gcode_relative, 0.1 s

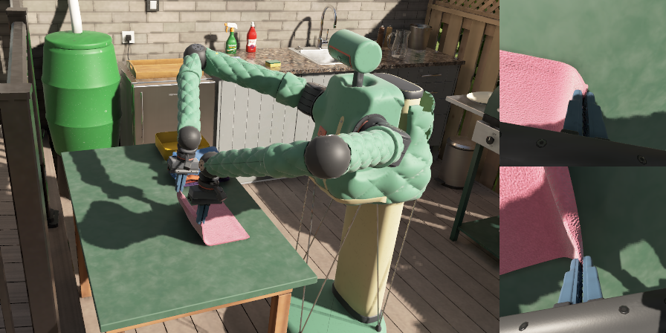R 704 -146 903, 17 -1 -98, 99 0 17, 4. L 702 92 903, 17 1 -99, 99 0 17, 4. Base. Camera 1232 1521 1856, -40 -81 -44, -91 41 7

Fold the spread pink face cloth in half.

T1 G91 G1 X-7.2 Y-0.1 Z3.0 A-0.1 B-0.7 C0.0 S1.4
T2 G91 G1 X-7.4 Y-0.2 Z2.8 A-0.1 B-0.5 C0.0 S0.8
